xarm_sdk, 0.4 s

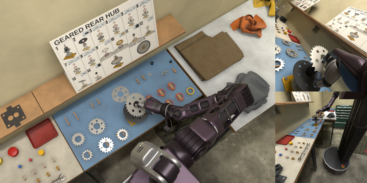R 358 -222 948, 47 20 -86, 79 35 51, 18, tips 14 18 91, 14 61 91, 5 36 58, -8 35 51, -18 34 46. Base. Camera 14 114 2256, 30 -26 -92, -67 -74 -1
arm.set_servo_cartesian([358.2, -221.8, 948.2, 149.4, 0.2, 113.6])
arm.set_gripper_position(195)
arm.move_thumb(14.1, 17.5, 90.5)
arm.move_index(13.8, 60.8, 91.3)
arm.move_middle(5.1, 36.3, 57.6)
arm.move_ring(-8.4, 34.7, 51.0)
arm.move_little(-18.2, 33.6, 46.4)
base.move(0.0, 0.0, 0.0)

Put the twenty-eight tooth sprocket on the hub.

arm.set_servo_cartesian([357.0, -221.4, 935.0, 148.3, 2.4, 112.1])
arm.set_gripper_position(38)
arm.move_thumb(14.1, 20.5, 89.4)
arm.move_index(14.2, 57.1, 90.0)
arm.move_middle(5.1, 36.3, 57.7)
arm.move_ring(-8.0, 35.1, 50.4)
arm.move_little(-17.8, 34.0, 45.6)
